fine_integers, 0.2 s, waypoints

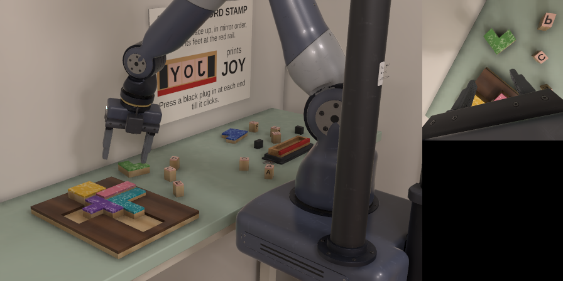R 483 160 75, 27 6 -96, -52 -83 -20, 72. Camera -434 845 496, 66 -68 -32, -72 -70 1
48346,15987,7493,-28588,8495,-3684,7197

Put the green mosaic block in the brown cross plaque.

51720,10623,6544,-30892,3822,-4933,7197
